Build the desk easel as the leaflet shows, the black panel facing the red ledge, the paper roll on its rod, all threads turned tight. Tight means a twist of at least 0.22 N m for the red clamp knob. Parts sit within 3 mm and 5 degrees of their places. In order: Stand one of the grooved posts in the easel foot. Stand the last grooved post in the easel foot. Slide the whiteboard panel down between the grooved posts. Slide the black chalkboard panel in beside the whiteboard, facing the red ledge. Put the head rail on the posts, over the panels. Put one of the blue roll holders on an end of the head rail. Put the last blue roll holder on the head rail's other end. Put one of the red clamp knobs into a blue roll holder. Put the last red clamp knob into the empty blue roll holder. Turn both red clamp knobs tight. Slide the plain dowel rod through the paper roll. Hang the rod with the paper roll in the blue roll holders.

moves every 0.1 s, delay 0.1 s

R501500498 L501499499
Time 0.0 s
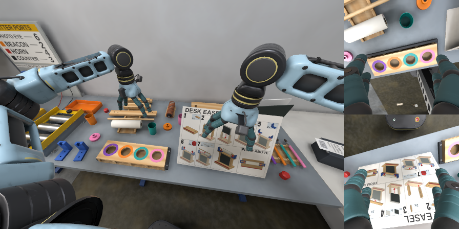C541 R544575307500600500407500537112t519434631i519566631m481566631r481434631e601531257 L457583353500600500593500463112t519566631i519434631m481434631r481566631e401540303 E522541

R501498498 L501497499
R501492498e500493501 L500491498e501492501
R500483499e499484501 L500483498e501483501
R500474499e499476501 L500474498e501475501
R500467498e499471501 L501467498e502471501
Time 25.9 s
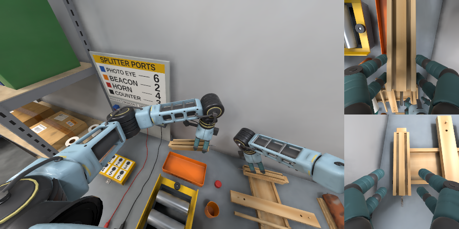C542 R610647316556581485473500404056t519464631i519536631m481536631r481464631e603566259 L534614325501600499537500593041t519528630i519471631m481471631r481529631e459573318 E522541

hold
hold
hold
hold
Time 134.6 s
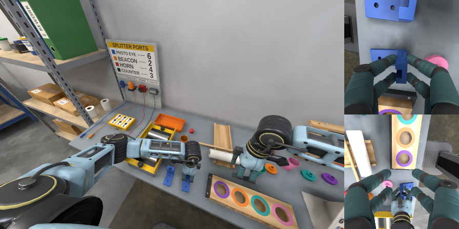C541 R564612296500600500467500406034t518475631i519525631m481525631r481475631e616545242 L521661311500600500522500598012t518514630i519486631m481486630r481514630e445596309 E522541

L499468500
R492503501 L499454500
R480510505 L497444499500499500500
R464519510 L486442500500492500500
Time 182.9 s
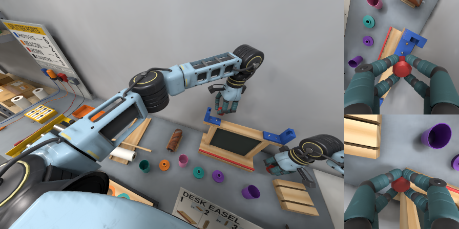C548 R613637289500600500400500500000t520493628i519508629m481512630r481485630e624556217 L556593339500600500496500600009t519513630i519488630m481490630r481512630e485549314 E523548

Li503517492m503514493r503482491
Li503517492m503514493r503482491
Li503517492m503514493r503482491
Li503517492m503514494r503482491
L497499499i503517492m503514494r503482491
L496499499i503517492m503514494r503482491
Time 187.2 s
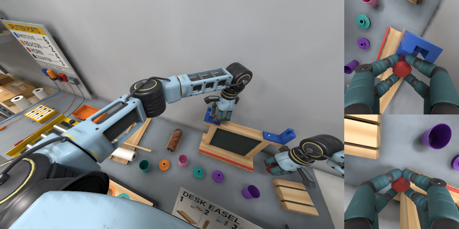C548 R613638289500600500400500500000t520493628i519508629m481512630r481485630e624556218 L556606339500600500500500600009t519513630i519488630m481490630r481512630e483555315 E523548

L498502499500531500500i504517492m504514494r504482491
L497502499500537500500i504517492m504514494r504482491
L497502499500542500500i504517492m504514494r504482491
L497501499500546500500i504517492m504514494r504482491
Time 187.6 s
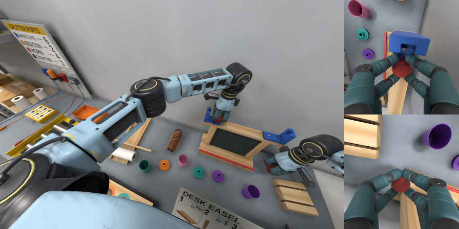C548 R614638289500600500400500500000t520493628i519508629m481512630r481485630e624556218 L556606340500600500532500595009t519513630i519488630m481490630r481512630e483555315 E523548

L498501499500546500500i504517492m504514494r504482491
L498501499500536500500i504517492m504514494r504482491
L498501499500522500500i504517492m504514494r504482491
Li504517492m504514494r504482491
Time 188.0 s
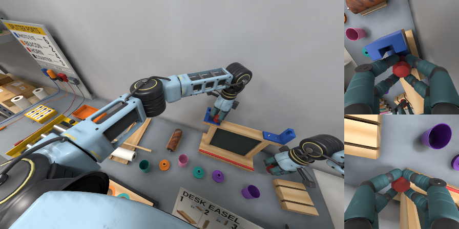C548 R614638289500600500400500500000t520493628i519508629m481512630r481485630e624556218 L556606339500600500570500571009t519513630i519488630m481490630r481512630e483555315 E523548

Li504517492m504514494r504482491
Li504517492m504514494r504482491
Li504517492m504514494r504482491
L498499499i504517492m504514494r504482491
Li504517492m504514494r504482491
Li504517492m504514494r504482491
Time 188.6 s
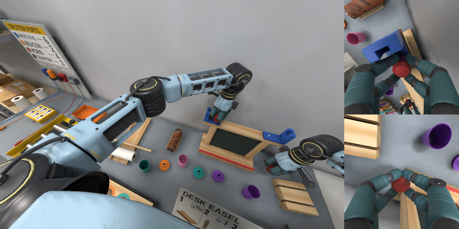C548 R613638289500600500400500500000t520493628i519508629m481512630r481485630e624556218 L556606339500600500574500567009t519513630i519488630m481490630r481512630e483555315 E523548

Li504517492m504514494r504482491
Li503516493m503513494r503483492
L498500499t499496499i502508497m502507498r502491497
L498501499t500501500i500499500m500499500r500501500
L498502499t500502500i500498500m500498500r500502500
Lt500503500i500498500m500498500r500502500
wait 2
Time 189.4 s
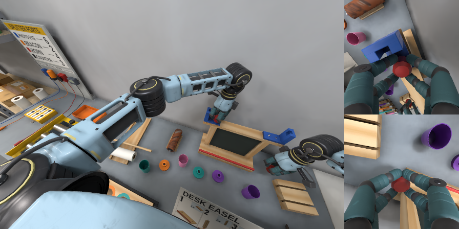C548 R613638289500600500400500500000t520493628i519508629m481512630r481485630e624556218 L556606339500600500574500567014t519516630i519486630m481487630r481515631e482555315 E523548

R495490499500496500500 L498496499
R488476497500489500500 L498489499m500499499r500500499
R480457496500480500500 L496474499t500499499i500500499
R473441495501472501500 L493456498r500499499
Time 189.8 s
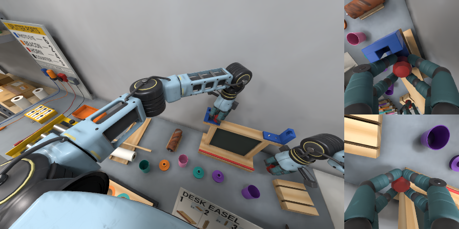C548 R612635289500600500400500496000t520493628i519508629m481512630r481485630e624555217 L555606339500600499574500567016t519517630i519485631m481486630r481516631e482555315 E523548

R469430497501465501500 L478449495t500499500i500499500m500499500r500500499
R468424500500460501500 L457451492t500500501i500498501m500497501r500501501
R471423507500454501500 L445464491t500501501r500502501
R477424516500449502500e496477522 L444478491500500500500i500498501m500497501r500502501
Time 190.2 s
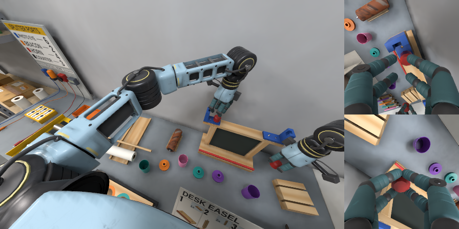C548 R604615288499600502407500462000t520493628i519508629m481512630r481485630e624551214 L550592338500600500574500567015t519516630i519484630m481485630r481515630e476549319 E523548

R488433528500445502500e494477531 L457489493t500501501
R501444539500443502500e490478542 L474496495
R514458551501443502500 Lt500501500i500499500
R525470560501443502500
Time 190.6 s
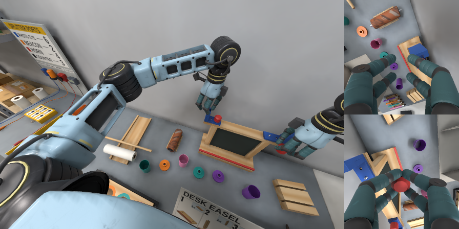C548 R600593296496600500443498418000t520493628i519508629m481512630r481485630e623544222 L537586336501600501574499567018t519517631i519483631m481483631r481517631e463548323 E523548

R526487557501451502500 Lr500501500
R521505543501464501500
R512516526502479500500
R506518512502490499500
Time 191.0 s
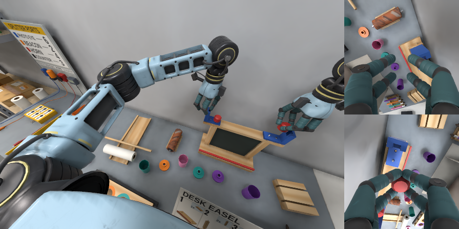C548 R607587312494600497491497400000t520493628i519508629m481512630r481485630e617541239 L535586336500600500574500567019t519518631i519482631m481482631r481517631e461548323 E523548

R502514503
R501508500 L499499498
hold
hold
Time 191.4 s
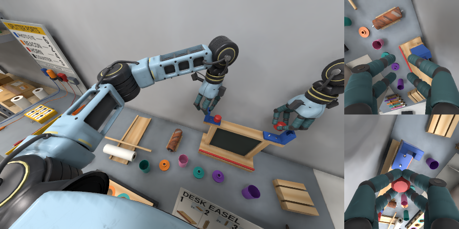C548 R609592316494600498504498400000t520493628i519508629m481512630r481485630e616543241 L535586336500600500574500567019t519518631i519482631m481482631r481518631e461548323 E523548

hold
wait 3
R498499499
R497499499
L500499499
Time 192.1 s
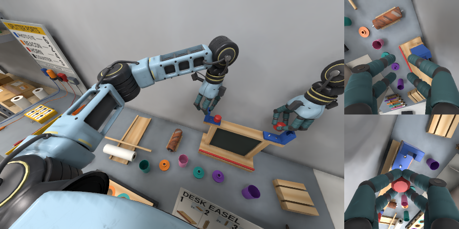C548 R609592316494600498504498400000t520493628i519508629m481512630r481485630e616543241 L535586336500600500574500567019t519518631i519482631m481482631r481518631e461548323 E523548

R497499499
L499499499
hold
hold
R500505500
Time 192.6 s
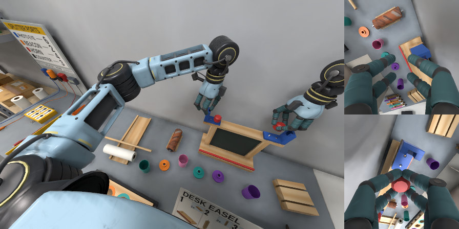C548 R609592316494600498504498400000t520493628i519508629m481512630r481485630e616543241 L536586336500600500574500567019t519518631i519482631m481482631r481518631e461548323 E523548

R501511500500499500500
R502518500
R502522500
R501523499
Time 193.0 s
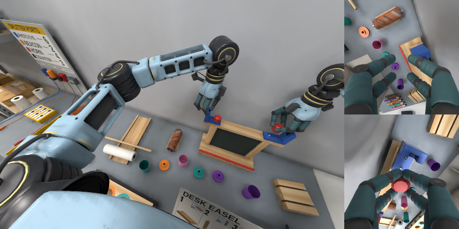C548 R610596317494600498505498400000t520493628i519508629m481512630r481485630e616544241 L536586336500600500574500567019t519518631i519482631m481482631r481518631e461548323 E523548

R500521499 L499500499
R499515499
R499510499
hold
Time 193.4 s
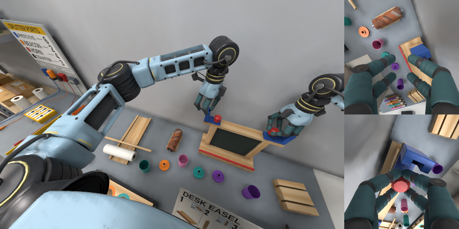C548 R610603317494600498505498400000t520493628i519508629m481512630r481485630e617547241 L536586336500600500574500567019t519518631i519482631m481482631r481518631e461548323 E523548

hold
R498500499
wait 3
R500500499
R501501499500501500500
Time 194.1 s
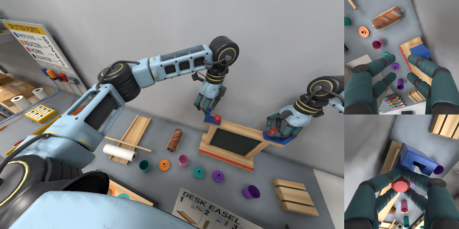C548 R610604317494600498505498400000t520493628i519508629m481512630r481485630e617548241 L536586336500600500574500567019t519518631i519482631m481482631r481518631e462548323 E523548

R500502499
R500503499
R499503500
hold
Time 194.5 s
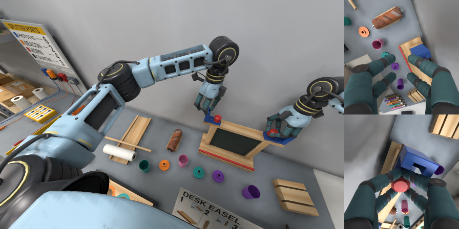C548 R610605316494600498504498400000t520493628i519508629m481512630r481485630e617548241 L536586336500600500574500567019t519518631i519482631m481482631r481518631e462548323 E523548

R498501500
hold
R498501498
R498501497
R499501497
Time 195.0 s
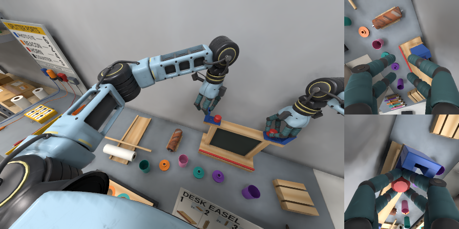C548 R610605317494600498504498400000t520493628i519508629m481512630r481485630e617548241 L536586336500600500574500567019t519518631i519482631m481482631r481518631e462548323 E523548

R500501498500501500500
R500502500500508500500
R500502501500516500500
R499503500500525500500
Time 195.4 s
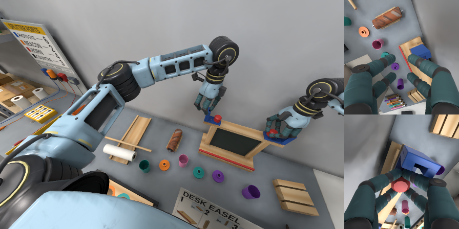C548 R610605316494600498503498400000t520493628i519508629m481511630r481485630e617548241 L536586336500600500574500567019t519518631i519482631m481482631r481518631e462548323 E523548

R498503498500532500500
R498503498500538500500e501496498
R498503498499543500500
R499503499499546500500
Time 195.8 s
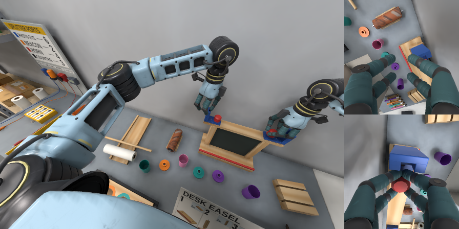C548 R610605317494600500471499404000t520493628i519508629m481511630r481485630e618548240 L536586336500600500574500567019t519518631i519482631m481482631r481518631e462548324 E523548

R499503499500545500500
R499503499500533500500
R499503499500519500500
hold
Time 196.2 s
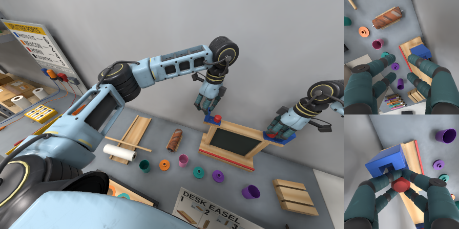C548 R610606317495600503431499428000t520493628i519508629m481511630r481485630e618547239 L536586336500600500574500567019t519518631i519482631m481482631r481518631e462548324 E523548

hold
hold
hold
R500503499500490500500
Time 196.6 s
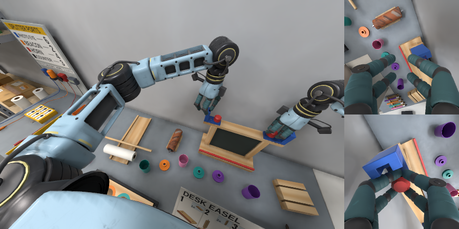C548 R610606317495600503426499432000t520493628i519508629m481511630r481485630e618547239 L536586336500600500574500567019t519518631i519482631m481482631r481518631e462548324 E523548

R500503499500478500500
R500504500500463500500
R500504500499453500500
R500505500499446500500
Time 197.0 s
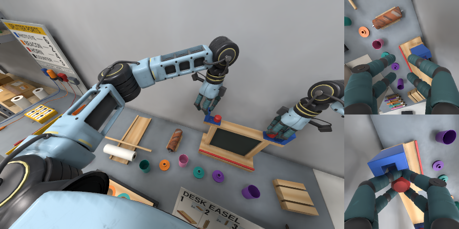C548 R610606317494600502440498420000t520493628i519508629m481511630r481485630e618547239 L536586336500600500574500567019t519518631i519482631m481482631r481518631e462548324 E523548

R500505500500443499500
R500505500500442499500
R500505499500444499500
R500502499499455500500
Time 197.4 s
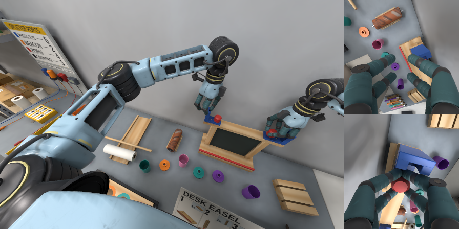C548 R611606317494600499496498400000t520493628i519508629m481511630r481485630e617548241 L536586336500600500574500567019t519518631i519482631m481482631r481518631e462548324 E523548

R500496499500471500500
R500482499500492500500
R499469498500509500500
R499457497500522500500
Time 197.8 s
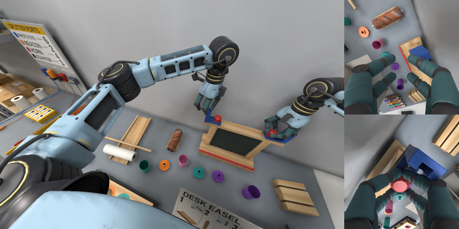C548 R611606317495600496532498405000t521493628i519508629m481510630r481484630e616548242 L536586336500600500574500567019t519518631i519482631m481482631r481518631e462548323 E523548

R498451497500527501500
R498467497500522501500e497486503
R499490499
R500503500
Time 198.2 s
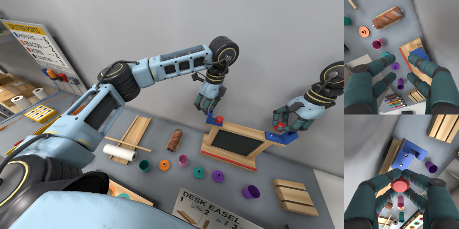C548 R611592317495600498508498400000t520493628i519508629m481510630r481485630e616544242 L536586336500600500574500567019t519518631i519482631m481482631r481518631e462548324 E523548

hold
hold
hold
hold
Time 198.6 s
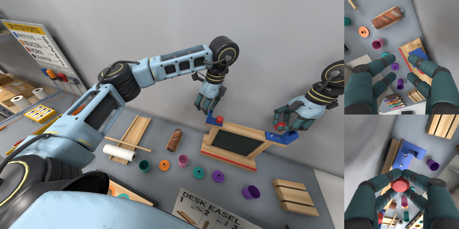C548 R611593316494600497504498400000t520493628i519508629m481510630r481485630e616543241 L536586336500600500574500567019t519518631i519482631m481482631r481518631e461548323 E523548

hold
R494486502 Lt500496500i500504500m500503500r500496500
R487475504 Lt500497499i500505498m500505499r500495499
R475473508 Lt500497500i500503500m500503500r500497500
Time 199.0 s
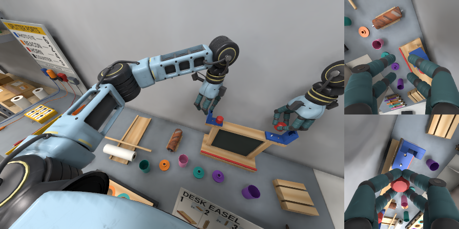C548 R611593316494600498504498400000t520493628i519508629m481510630r481485630e616543241 L536586336500600500574500567019t519518631i519482631m481483631r481518631e462548323 E523548

R466483511 Lt500497499i500506498m500505498r500495498
R465511512 Lt500499501i500500501m500500501r500500501
R470537511 Lt500497499i500505498m500506498r500494498
R479550507 Lt500501501i500498501m500498501r500502501
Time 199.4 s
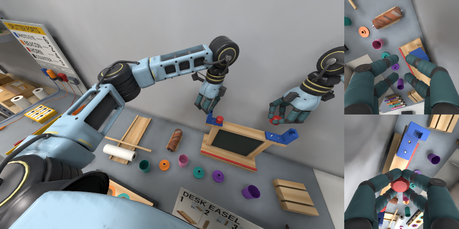C548 R602587320494600498504498400000t520493628i519508629m481510630r481485630e614541245 L536586336500600500574500567009t519513630i519488630m481487630r481513630e462548323 E523548

R487547503501500500500 Lm500498501r500502501
R493535500
R496524499
hold
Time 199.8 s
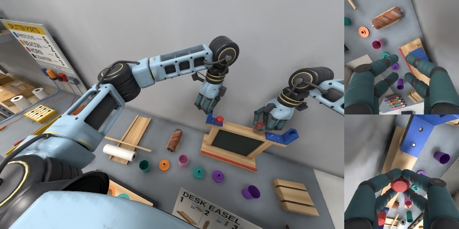C548 R597602322495600498504498400000t520493628i519508629m481510630r481485630e613546247 L536586336500600500574500567011t519514631i519487631m481486631r481514631e461548323 E523548

hold
hold
hold
hold
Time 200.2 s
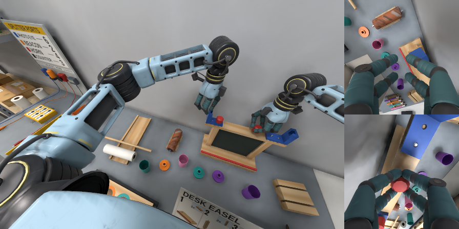C548 R597605322494600498504498400000t520493628i519508629m481510630r481485630e613548247 L536586336500600500574500567012t519514631i519486631m481486631r481514631e462548323 E523548

R499500499
R499502499
R499504499
R499506499
R499507499
